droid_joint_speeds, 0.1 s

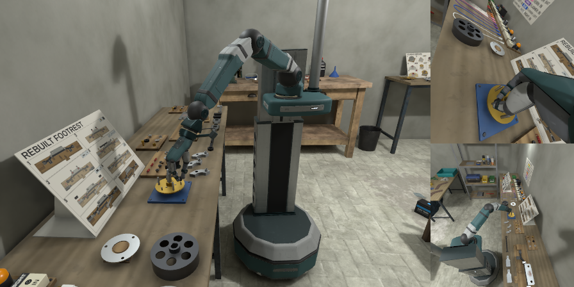R joints 47 56 77 10 0, 548 -500 68, 0 0 -100, 68 -73 0, 0, tips 15 35 124, 16 56 125, 6 45 64. Torso joints 699. Base. Camera 1306 -365 508, -92 -1 -39, 1 100 -4

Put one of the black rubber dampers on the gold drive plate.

[0.00, 0.05, -0.02, -0.03, 0.00, 1.00, 0.000, 0.000, 0.000, 0.000, 0.000, 0.000, 0.000, 0.000, 0.000, 0.000, 0.000, 0.000, 0.00]
